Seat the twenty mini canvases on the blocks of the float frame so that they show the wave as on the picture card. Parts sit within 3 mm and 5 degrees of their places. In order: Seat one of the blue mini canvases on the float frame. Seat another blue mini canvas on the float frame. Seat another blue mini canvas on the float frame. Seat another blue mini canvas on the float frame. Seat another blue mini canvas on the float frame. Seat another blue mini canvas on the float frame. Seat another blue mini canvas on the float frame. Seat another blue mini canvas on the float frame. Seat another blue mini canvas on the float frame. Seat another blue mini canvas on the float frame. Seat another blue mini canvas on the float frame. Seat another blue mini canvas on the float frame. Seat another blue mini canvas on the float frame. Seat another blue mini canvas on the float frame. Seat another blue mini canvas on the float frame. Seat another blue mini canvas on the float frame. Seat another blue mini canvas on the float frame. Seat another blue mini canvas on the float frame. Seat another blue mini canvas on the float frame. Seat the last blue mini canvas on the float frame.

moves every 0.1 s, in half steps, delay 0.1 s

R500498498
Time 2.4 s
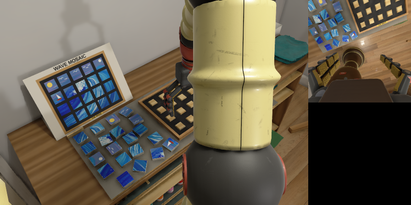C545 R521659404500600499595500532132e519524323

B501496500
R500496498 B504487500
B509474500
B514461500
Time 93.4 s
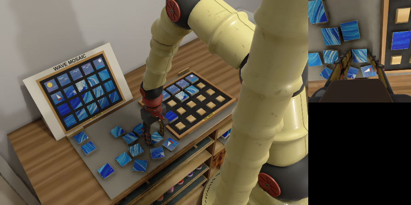C545 R490725425500600499582500558059e517561387

hold
hold
hold
R502498498500500500495
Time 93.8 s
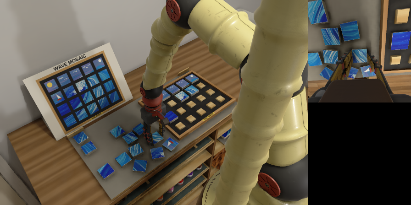C545 R490725425500600499581501558051e517561387

R502498498500500500495
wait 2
R502480498
R502462498
R506448503502496500500
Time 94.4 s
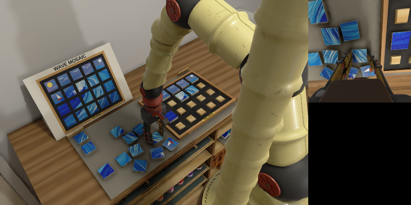C545 R490724425500600499582500558050e517561387

R516450505500488500500
R534454521500472500500
R555462535498456500500
R578472549498438500500
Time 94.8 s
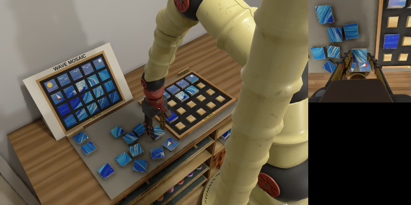C545 R492714427500600500576500565050e522554384

R591480559500426498500
R597488561502420498500
R599494561502418498500
R599498561502416498500
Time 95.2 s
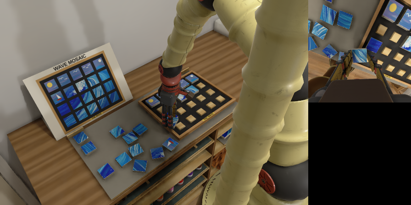C545 R512710440499600499530501595050e536552390

R599498561502416498500
R597502561502418498500
R595506561502420498500
R583510554502430498500
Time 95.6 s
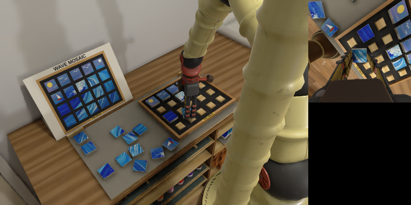C545 R529711450499600499479501598050e544554395

R568516543500442498500
R544514526502462498500
R521510512502480498500
R506504503
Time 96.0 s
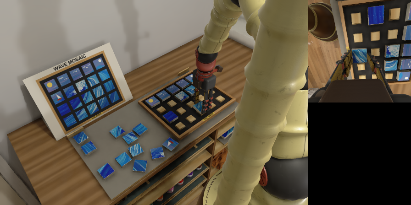C545 R543714460500600499442501581050e552558401

hold
hold
hold
hold
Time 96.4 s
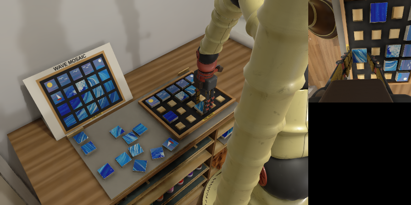C545 R543715460500600500440500580050e552559401

hold
R500496496
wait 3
R498506498500498500500
R498514498
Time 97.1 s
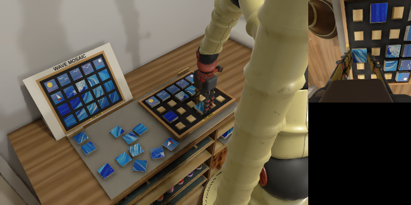C545 R543715460500600500439500579050e552559401

R498518498
R500516500
R500516500
R500514498
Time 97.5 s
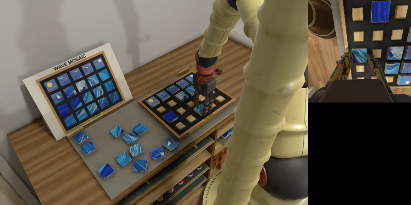C545 R543719460500600500439501579050e551562403

R500510498
R500506498500500500510
hold
hold
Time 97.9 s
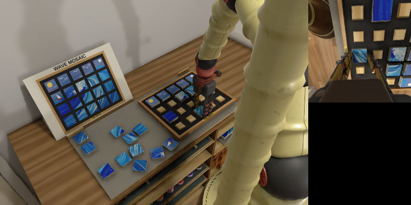C545 R543721460501600500439501579050e551563404

hold
R500500498500500500503
hold
R500496498500500500496
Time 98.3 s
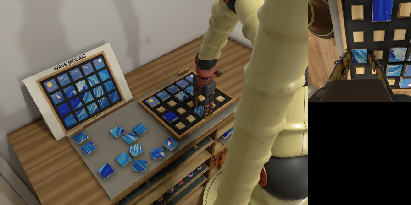C545 R543722460501600500439501579060e551563404

hold
hold
hold
hold
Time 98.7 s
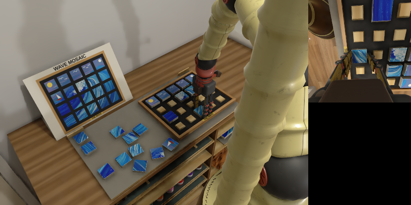C545 R543722460501600499439501579053e551563404

R502478498
R502462496
R497454494
R489462485500498500506
